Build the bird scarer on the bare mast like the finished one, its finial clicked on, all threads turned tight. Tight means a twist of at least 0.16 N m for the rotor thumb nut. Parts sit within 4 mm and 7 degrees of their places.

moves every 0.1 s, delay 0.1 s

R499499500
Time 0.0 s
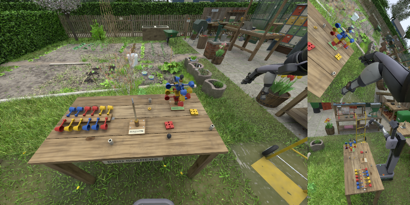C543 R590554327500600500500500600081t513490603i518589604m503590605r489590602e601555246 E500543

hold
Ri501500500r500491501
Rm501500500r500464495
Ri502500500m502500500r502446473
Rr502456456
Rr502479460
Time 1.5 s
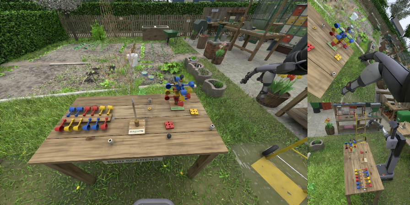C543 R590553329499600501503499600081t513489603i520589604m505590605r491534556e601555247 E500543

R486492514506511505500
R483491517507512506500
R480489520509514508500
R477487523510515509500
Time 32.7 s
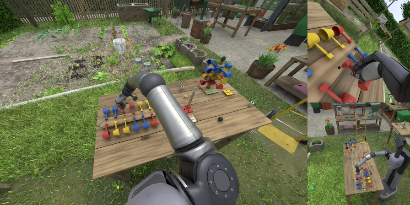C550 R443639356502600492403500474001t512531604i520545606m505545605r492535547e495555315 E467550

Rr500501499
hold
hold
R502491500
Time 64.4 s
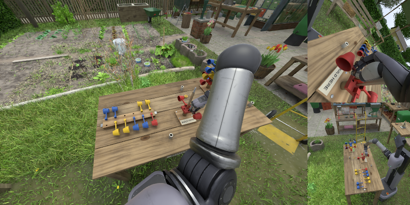C550 R557625338490599504404492474001t513532604i520546605m506546605r492536546e548531308 E467550

hold
hold
R498500501500498500500
R498501501501497500500
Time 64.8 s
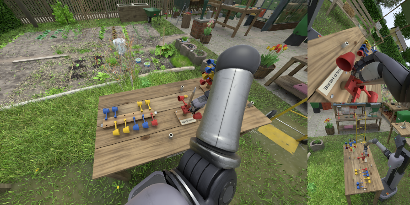C550 R557626338490599504404491474001t513532604i520546605m506546605r492536546e548531308 E467550

R498503501
R498504500
R499504500
R499504499
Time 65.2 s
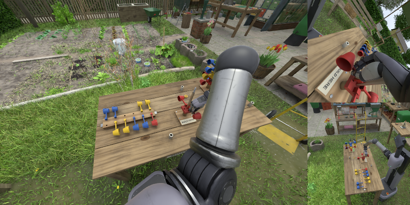C550 R557627339490599504404492472001t513532604i520546605m506546605r492536546e548532308 E467550

R499503500
R499503499
R499504499502500501500
R499505498505500501500
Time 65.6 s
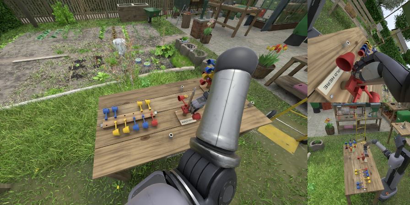C550 R557628339490599505404492472001t513532604i520546605m506546605r492536546e548533309 E467550

R499504498
hold
hold
hold
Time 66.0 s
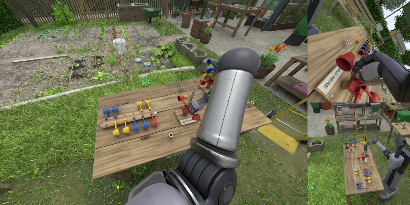C550 R556629339489599509405492471001t513532604i520546605m506546605r492536546e549533308 E467550

hold
R499503499502500499500
R499505498504500499500
R498508497506500498500
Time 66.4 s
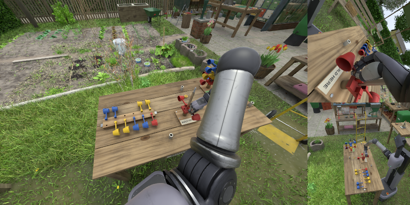C550 R556630338489599510405493471001t513532604i520546605m506546605r492536546e549533308 E467550

R498508497506500498500t501510497i499495498m499495498
R498506497505500498500t500504499i500498499m500498499
R499503498t500499500i500501500m500501500
Rt500498500i500502500m500502500
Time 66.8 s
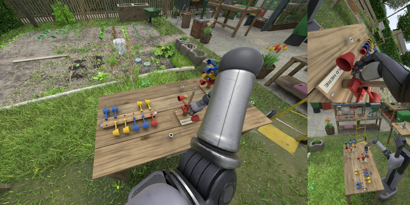C550 R556632338491598515404496471003t513531605i520546605m506546606r492536546e550532307 E467550

Rt500497500i500503500m500503500
Rt500496500i500504500m500504500
Rt500492500i500508500m500509500r500499504
Rt500494500r500498506
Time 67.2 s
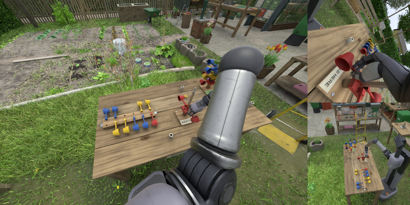C550 R556632338491598516404496471010t513528605i520550605m506550606r492536546e550532307 E467550

Rm499505500r500498507
hold
Rr500500503
Rr500500502
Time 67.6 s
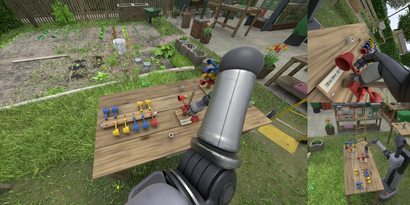C550 R556632338491598516404496471021t513522605i520556605m505556606r492534555e550532307 E467550

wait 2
R499493499
R499485498
R499474494
R497467490500501500500e482479490
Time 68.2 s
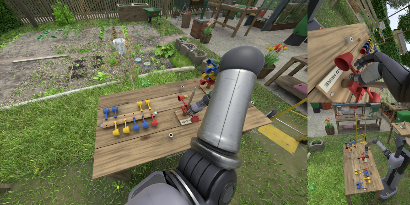C550 R556629337491598516404496471021t513522605i520556605m505556606r492534555e548530306 E467550

R485469486501501500500e475476489
R470477485501502500500e471475487
R450488488502503500500e469477487
R435497493502503500500e468480488
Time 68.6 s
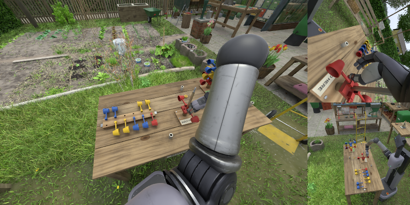C550 R551622334492598517404497472021t513522605i520556605m505556606r492534555e540522303 E467550

R425505499502503499500e468486492
R421510504502503499500
R419514508
R420516511502501500500
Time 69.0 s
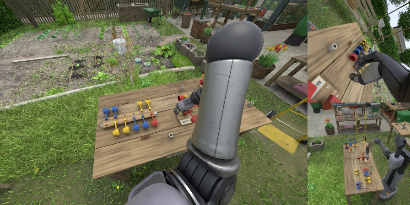C550 R529623335493598520403498475021t513522605i520556605m505556606r492534555e530518301 E467550

R420516514502500500500
R424516515502499499500
R435520513502498499500
R450525510e484519516
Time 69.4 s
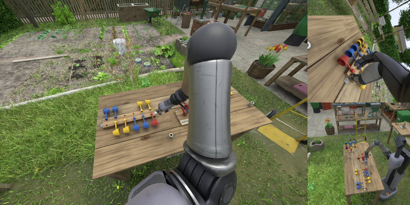C550 R505628339494597522403500475021t513522605i520556605m505556606r492534555e520521303 E467550

R468527506502499500500e494520518
R484525504
R493517501
hold
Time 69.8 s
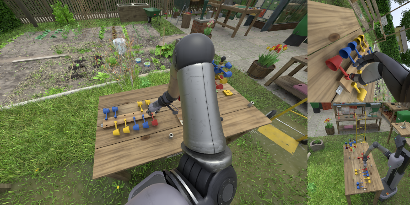C550 R495636341495597523403501474021t513522605i520556605m505556606r492534555e518527308 E467550

hold
hold
R500500499
hold
R500501499
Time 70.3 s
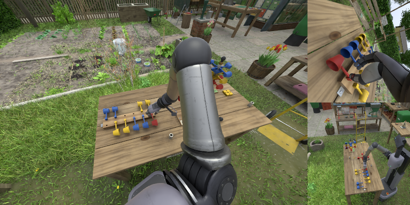C550 R495638341494597523403501474021t513522605i520556605m505556606r492534555e519528309 E467550

R500506499
R500513498499499501500t500502500i500498501m500498500
R500520498t500505499i500499500m500497499
R500524498t500502500i500498500m500498500
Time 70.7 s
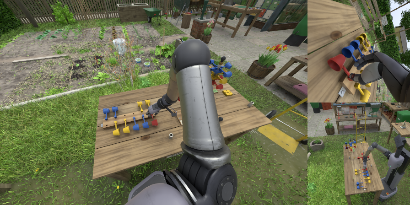C550 R495641341494597522404500473018t513524604i520555606m505555605r492534555e519531311 E467550

R500523499
R500519499
R500513498
hold
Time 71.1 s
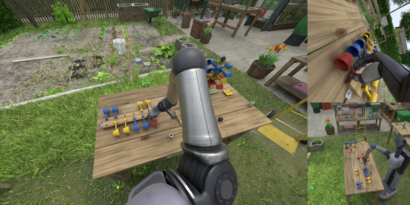C550 R495648341493597522404499473017t513525604i520554605m505554606r492534555e520536314 E467550

R500502499
Rt500504500i500496500m500495500
Rt500505500i500495500m500494500
Ri500495500m500494500
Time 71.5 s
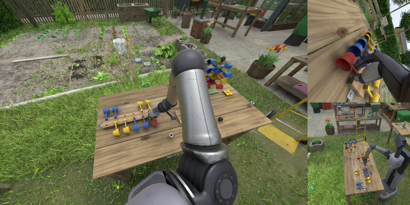C550 R495649341493597522404499473009t513528605i520550605m505550606r492534555e520536315 E467550

Rt500505500i500495500m500494500
Rt499504500i500495500m500494500
Rt499505500i500495500m500499499
Rt500501500i500495500m500497499
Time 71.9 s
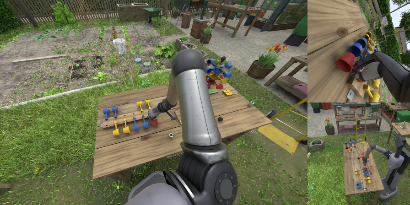C550 R495649341493597522404499473004t513530605i520546606m506547606r492534555e520536315 E467550

Rt501507498i499498499m500495498
Rt501512495i498495497m499492496r500500498
Rt502516494i498494497m499491496
R500499499t502515494i498494497r500500497
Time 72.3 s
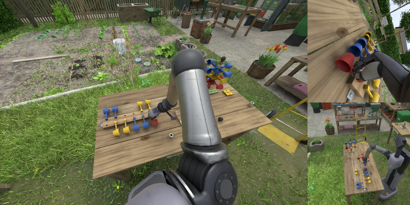C550 R495649341493597522404499473002t513532605i520546605m505546606r492534554e520536315 E467550

R499495499
R499490499t502514495r500500498
R499484499r500500498
R500479499
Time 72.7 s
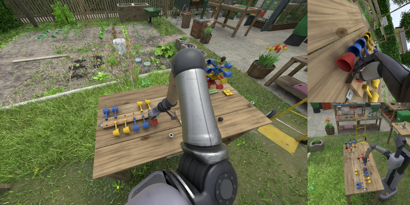C550 R495647341493597522404499473001t513532604i519546605m506546606r492534551e520535314 E467550

R500476499r500500498
R500476499
R500482499m499493496r500500498
R499489499
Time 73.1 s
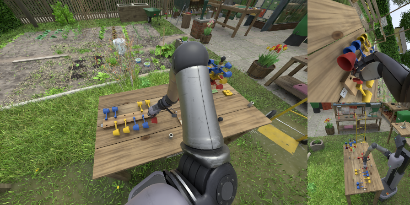C550 R495639341493597522404499473001t513532604i519546605m505545606r492534549e519529310 E467550

hold
Rt500514494r500501499
hold
hold
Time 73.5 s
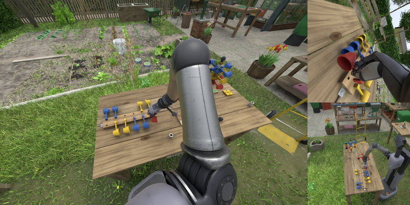C550 R495639341493597522404499473001t513532604i519546605m505545606r492534548e518529310 E467550

R501492499499501500500
R502485500499503500500t501513495r500501499e503490491
R509480501498510501500e509485488
R516479502497518502500e515484487
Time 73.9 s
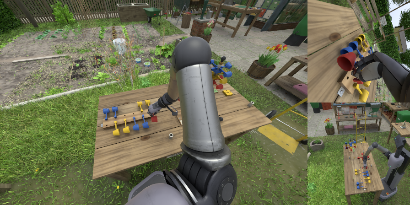C550 R496635341494597521403499476001t513532604i519546605m505545606r492535547e519526308 E467550

R526481503496528502500e521483487
R534483504495536503500
R539484505494542503500
R541485505495544503500
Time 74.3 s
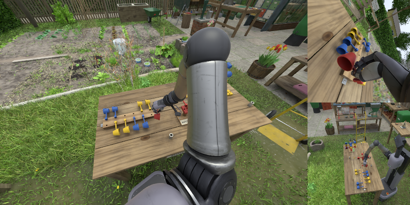C550 R505630343498598518401496510001t513532604i519546605m505545606r492536547e526521303 E467550

R541485505495545502500
R541485505496546501500
R541484505496546501500
R542484505497546500500
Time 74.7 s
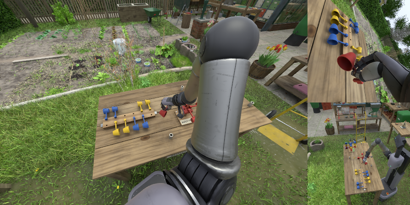C550 R518626344503599513417495556001t513532604i519546605m505545606r492536547e530516298 E467550

R541485505498545500500
R540487506499543499500
R537494506499536499500t500513495i499493497r500501500
R534503506500527499500
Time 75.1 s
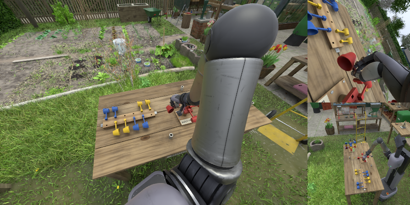C550 R531622346508599508451497587001t513532604i519546605m505545606r492536547e528512293 E467550

R528510505500517499500
R522514505
R513511503
hold
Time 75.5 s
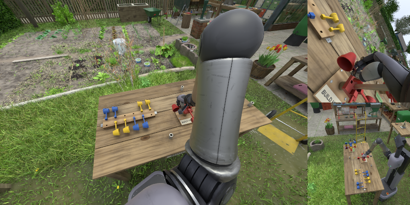C550 R539625347510599506464497593001t513532604i520546605m505545606r492537547e528515297 E467550

hold
R500500499
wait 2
R498501499502502499500
R497502499503503499500
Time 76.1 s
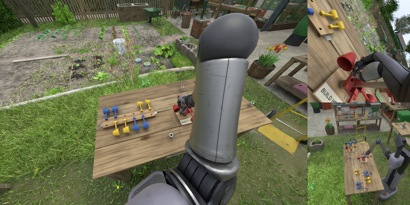C550 R540626348510599507465497594001t513532604i520546605m505545606r492537547e527516298 E467550

R496503499503503499500
R498504499
R499504499
R500504499
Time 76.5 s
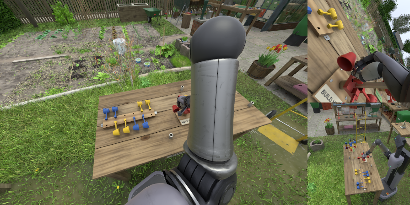C550 R539627348511599509467495594001t513532604i520546605m505545606r492537547e524518300 E467550

R500504499
R499504500500500499500
R499504500501500497500
R498505499502500495500
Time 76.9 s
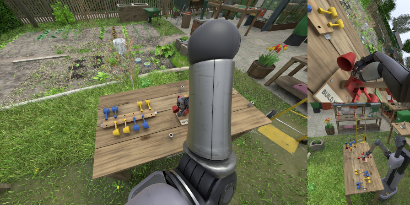C550 R539629348512599509467495594001t513532604i520546605m505545605r492537547e523519301 E467550

R498504499502500495500
hold
R499501499
hold
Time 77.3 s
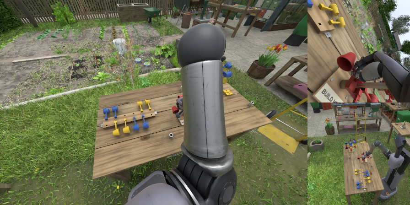C550 R539630348516598511467495594001t513532604i520546605m505545606r492537547e519520302 E467550

hold
hold
R499502499500500499500
R499504499
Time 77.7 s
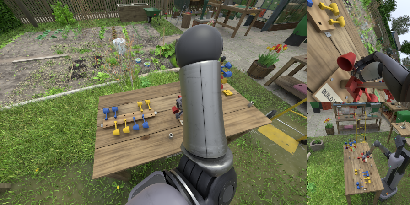C550 R539630348516598511467495594001t513532604i520546605m505545606r492537547e518521303 E467550

R499506499500500498500
R499507499t499510497i499495499m500495498
Rt500503499i500498499m500498499
Rt500499500i500501500m500501500
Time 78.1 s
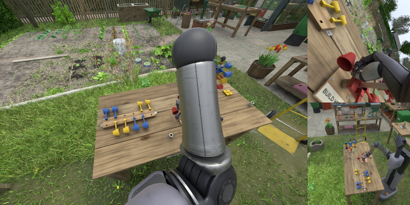C550 R539632348518598511467496594002t512531604i520546605m505545606r492537547e517523304 E467550

Rt500498500i500502500m500502500
Rt500497500i500504500m500503500
Rt500496500i500504500m500504500
Rt500493500i500508500m500510500r500498504
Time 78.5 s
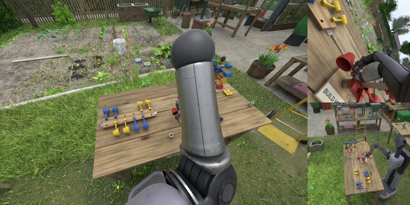C550 R539633348518598511467496594009t512528604i520550605m505549606r492537547e516523304 E467550

Rm500508500r500497505
Rr500498506
Rr500499505
hold
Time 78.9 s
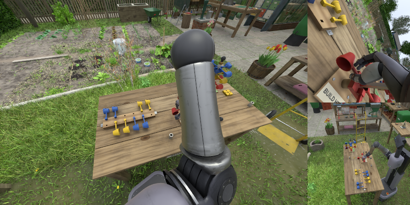C550 R539633348518598511467496594021t512523604i520556605m505556606r492534553e516523304 E467550

hold
Rr500500501
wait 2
R498492499
R497483499t500496500i500504500m500504499
R491470499t500490500i500510500m500510499
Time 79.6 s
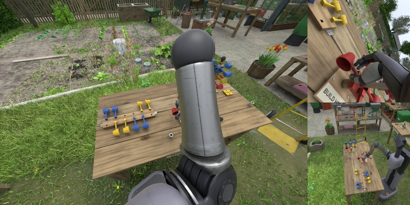C550 R539631347518598511467496594023t512522604i520557605m505557606r492534555e516521303 E467550

R485460499501502502500
R476454503502507509500m500506500
R467452509502513517500
R459448516502519525500
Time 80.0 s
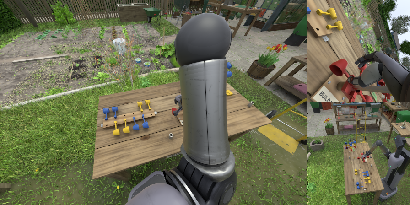C550 R534620348514598511471493595040t512513604i520566605m505566605r492534555e518512291 E467550

R453444520501522529500
R453445521500523530500
R456449519499521528500e521488471
R465461515498516523500e509493481
